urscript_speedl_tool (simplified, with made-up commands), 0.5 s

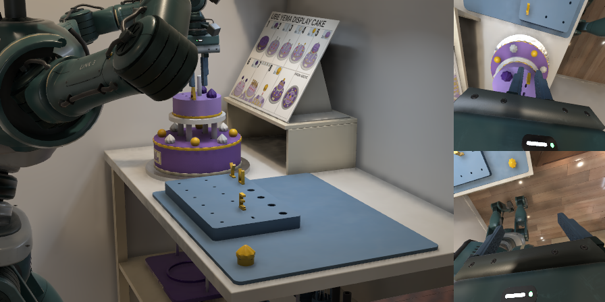R -102 182 1153, 0 100 0, 36 0 -93, 110. L -77 300 1844, 3 100 -8, -93 0 -37, 23. Base. Camera 557, 0 26 97, 100 1 0

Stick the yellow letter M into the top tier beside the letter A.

right: speedl(in_tool([0.000, 0.000, 0.000, 0.00, 0.00, 0.00]), a=5)
right: rq_move(0)
left: speedl(in_tool([0.185, -0.031, 0.122, 0.00, 0.00, 0.00]), a=5)
left: rq_move(201)
set_base([0.000, 0.000, 0.000])
